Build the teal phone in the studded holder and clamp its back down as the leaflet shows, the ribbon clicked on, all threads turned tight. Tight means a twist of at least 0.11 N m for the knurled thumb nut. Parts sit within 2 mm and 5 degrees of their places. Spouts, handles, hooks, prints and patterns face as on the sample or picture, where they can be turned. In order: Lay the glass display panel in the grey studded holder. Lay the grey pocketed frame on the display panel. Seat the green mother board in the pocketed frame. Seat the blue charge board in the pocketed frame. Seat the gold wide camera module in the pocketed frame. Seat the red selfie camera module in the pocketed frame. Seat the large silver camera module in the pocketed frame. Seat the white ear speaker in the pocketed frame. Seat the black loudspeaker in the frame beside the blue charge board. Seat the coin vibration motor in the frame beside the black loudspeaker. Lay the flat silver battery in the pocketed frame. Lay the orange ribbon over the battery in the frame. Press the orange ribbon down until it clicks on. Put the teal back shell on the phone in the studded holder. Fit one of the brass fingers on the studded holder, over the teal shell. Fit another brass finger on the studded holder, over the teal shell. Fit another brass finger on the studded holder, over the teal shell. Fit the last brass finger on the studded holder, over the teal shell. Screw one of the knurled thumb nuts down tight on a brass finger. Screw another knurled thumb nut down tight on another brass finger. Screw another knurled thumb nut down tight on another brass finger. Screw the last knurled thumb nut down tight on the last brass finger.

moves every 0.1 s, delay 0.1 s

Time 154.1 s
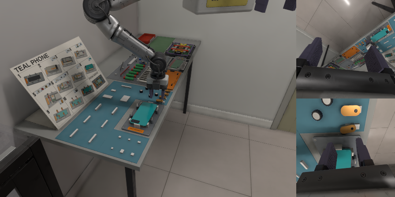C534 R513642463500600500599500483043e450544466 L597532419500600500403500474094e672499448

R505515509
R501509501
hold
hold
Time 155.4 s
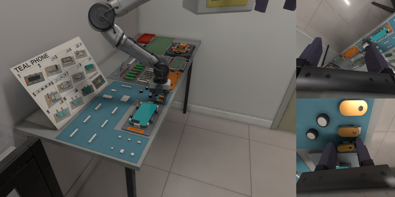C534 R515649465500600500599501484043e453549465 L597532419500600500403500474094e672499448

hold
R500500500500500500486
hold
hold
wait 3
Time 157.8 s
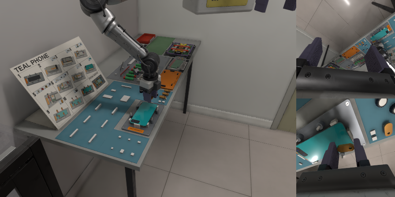C534 R501638451499600501544499590035e447533467 L597532419500600500403500474094e672499448

R483499482500455500500e499492499
R483500482500455500500
R484500482500455500500
R484500483500455500500
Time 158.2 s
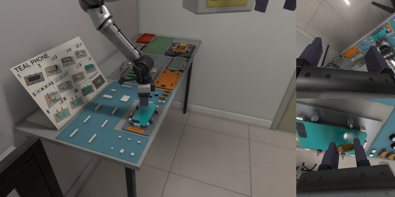C534 R494637442499600500479499598035e446530467 L597532419500600500403500474094e672499448

R484500483500455500500
R483500482499455500500
R483500482499456500500
R484500483500458500500
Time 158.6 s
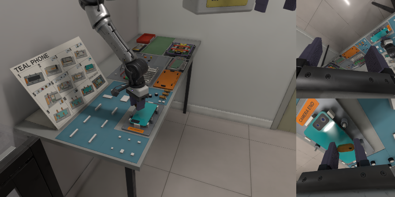C534 R487638435500600500423500564035e446528467 L597532419500600500403500474094e672499448

R488501487500468500500
R493503492500479500500
R497506497500489500500
R499508499
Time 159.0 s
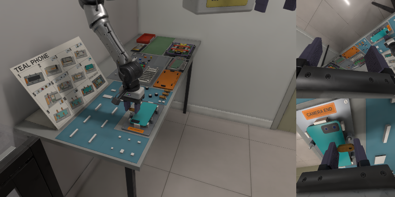C534 R484639430500600500406500533035e447529466 L597532419500600500403500474094e672499448

R500506500
hold
hold
R500500500
hold
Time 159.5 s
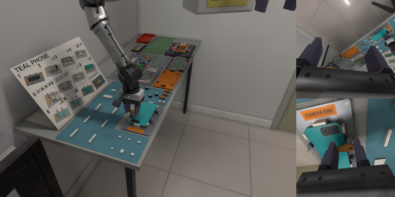C534 R484640430500600500406500533035e447530465 L597532419500600500403500474094e672499448

hold
R500501500
hold
R501503500
R500504500
R500504500
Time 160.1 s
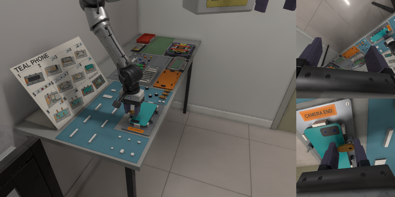C534 R484642430500600500406500533035e448530465 L597532419500600500403500474094e672499448

R500505500
R500505500
R500505500
R500505500
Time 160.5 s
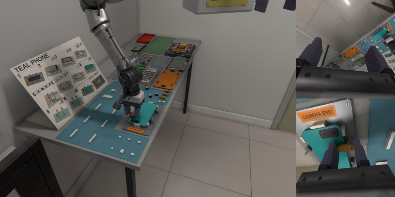C534 R484644430500600500406500533035e448532464 L597532419500600500403500474094e672499448

R500504500
Re502500496
hold
hold
